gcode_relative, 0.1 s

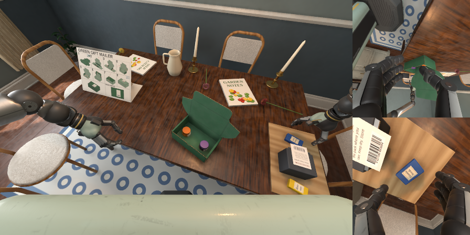R 467 -690 867, 0 -1 -100, 97 23 0, 103, tips 0 -61 145, 23 60 147, 0 60 147, -23 60 147. L 401 267 951, -2 -64 -77, 100 -2 -1, 34, tips 0 27 145, 23 -24 146, 0 -25 147, -23 -25 147. Base. Head 0 55. Camera 126 -1 1498, 57 0 -82, 0 -100 0

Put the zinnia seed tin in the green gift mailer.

T1 G91 G1 X0.3 Y-0.1 Z-1.3 A-0.2 B0.0 C3.6 S104.0
